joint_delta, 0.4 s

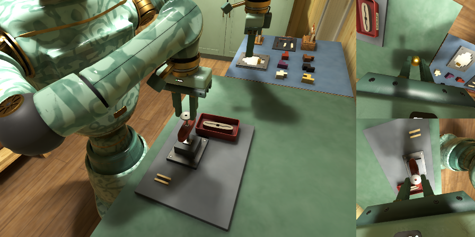R joints 101 13 -76 93 -137 131 109, 470 -14 1023, 0 0 -100, -97 -23 0, 28. L joints 140 57 -123 104 143 -104 93, 481 325 1047, 1 0 -100, -35 94 0, 23. Torso joints 273. Base. Camera 715 -331 1368, -48 56 -67, 79 60 -6

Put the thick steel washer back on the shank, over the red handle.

R494499500500497495504490 L500500500500500500500477 B500500500
